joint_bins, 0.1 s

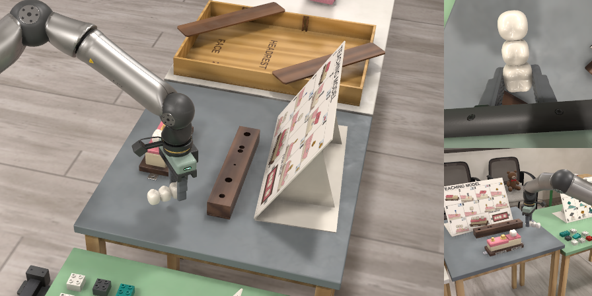R joints 48 64 -60 87 60 65 -53, 102 -584 843, 1 0 -100, 93 36 0, 34. Torso joints 500. Base. Camera -1187 -549 1979, 78 -8 -62, -8 -100 3

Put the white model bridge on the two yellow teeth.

121 128 120 126 129 136 163 55 128 128 128 128
